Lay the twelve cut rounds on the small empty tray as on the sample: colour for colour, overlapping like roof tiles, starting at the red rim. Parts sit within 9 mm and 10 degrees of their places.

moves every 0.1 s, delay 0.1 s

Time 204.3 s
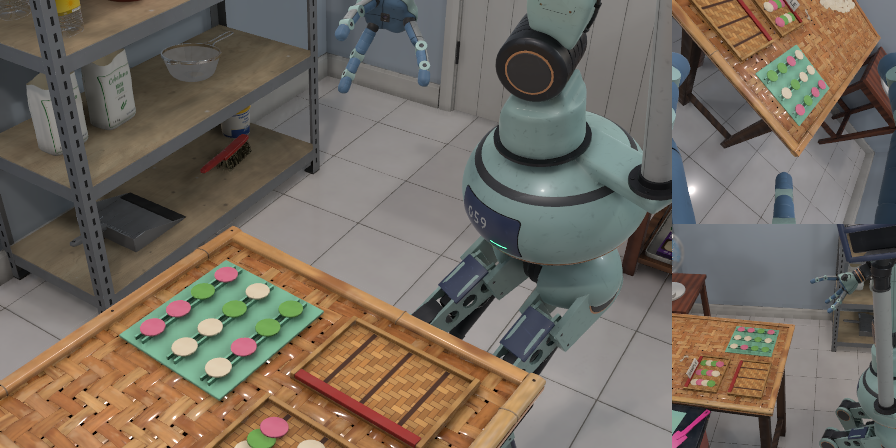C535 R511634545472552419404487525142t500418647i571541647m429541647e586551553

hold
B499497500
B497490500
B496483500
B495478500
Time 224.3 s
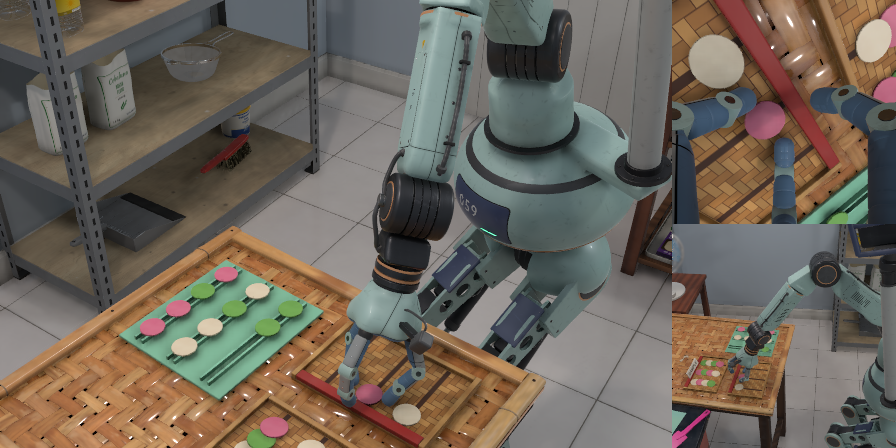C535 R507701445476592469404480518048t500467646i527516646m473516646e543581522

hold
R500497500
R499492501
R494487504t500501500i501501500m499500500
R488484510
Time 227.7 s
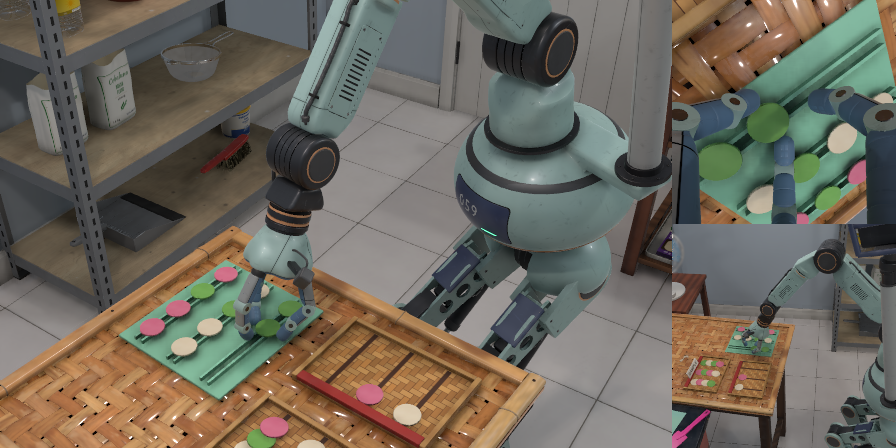C535 R472701476476592470404481518042t500471646i525515646m475515646e528579537

R500492500
R504487496t500501500m501499500
R510484491i499500500
R517485484
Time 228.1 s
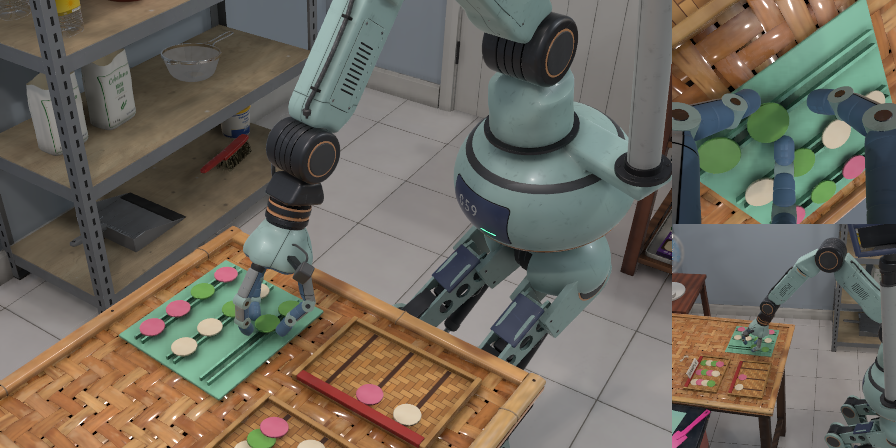C535 R473698475476592470404480519041t500471646i525514646m475515646e530577538

R524490478500499500500t500501500i499499500
R530494473
R531498472m501499500
R529501473t500502500
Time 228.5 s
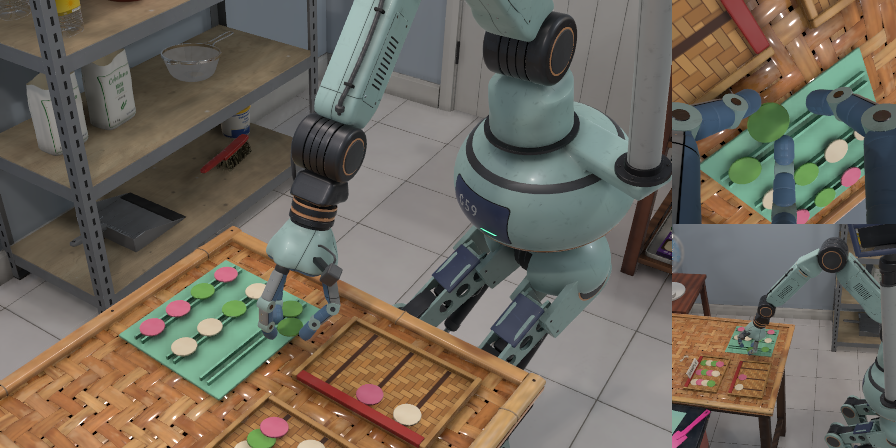C535 R483693466476592470404480518040t500471646i524514646m475514647e535575535

R527504475499500500500m502499500
R520507482i499500500m502499499
R514508488m503498499
R507504494m502498499
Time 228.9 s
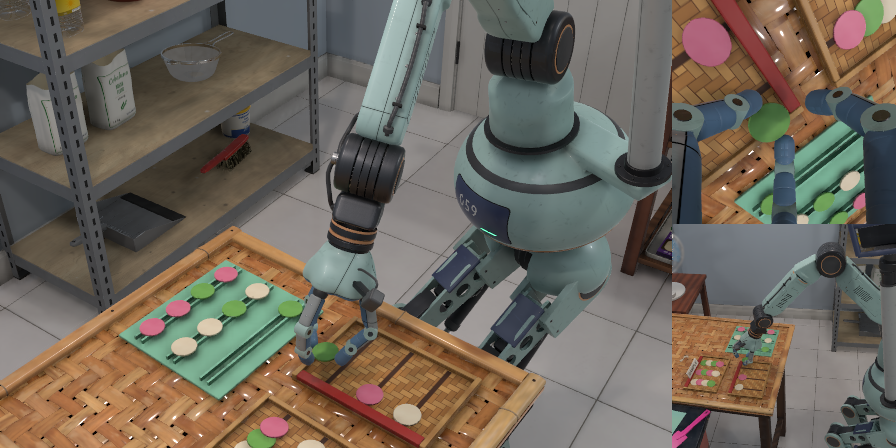C535 R494694456475592470404480518039t500472647i524513646m476515647e539576530

R502501498
hold
hold
R501508500t500502499m501498500
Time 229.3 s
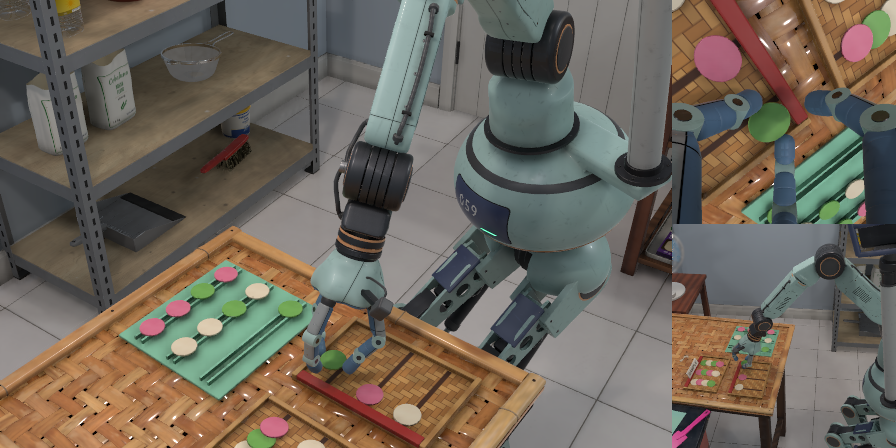C535 R496695454475592469404480518038t500472647i523513646m477514646e540577529

R503514499
R502514499500499500500
R501509500t500501500
R500505500
